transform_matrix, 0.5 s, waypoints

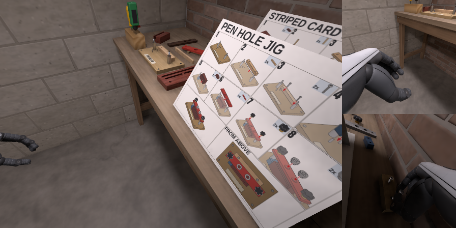R 622 -562 895, 13 15 -98, 97 -21 10, 0, tips 18 36 106, 19 52 108, 7 44 65. L 449 428 827, 16 -62 -77, -97 -24 0, 34, tips 15 -22 124, 21 -71 125, 4 -72 125. Base. Head 0 45. Camera 207 0 1235, 71 0 -70, 0 -100 0
right matrix: 0.187 0.973 0.133 0.622 0.967 -0.206 0.148 -0.562 0.172 0.101 -0.980 0.895; gripper: 0.000; thumb: 0.018 0.036 0.106; index: 0.019 0.052 0.108; middle: 0.007 0.044 0.065
left matrix: 0.188 -0.970 0.157 0.449 -0.748 -0.245 -0.616 0.428 0.636 -0.001 -0.772 0.827; gripper: 0.034; thumb: 0.015 -0.022 0.124; index: 0.021 -0.071 0.125; middle: 0.004 -0.072 0.125
base: 0.000 0.000 0.000
head: 0.002 0.781

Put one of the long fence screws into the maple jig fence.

right matrix: -0.104 0.990 0.096 0.542 0.993 0.099 0.057 -0.597 0.046 0.102 -0.994 0.938; thumb: 0.018 0.040 0.104; index: 0.020 0.049 0.106
left matrix: 0.188 -0.970 0.157 0.449 -0.749 -0.245 -0.616 0.428 0.636 -0.002 -0.772 0.827; thumb: 0.015 -0.021 0.124; middle: 0.004 -0.072 0.126
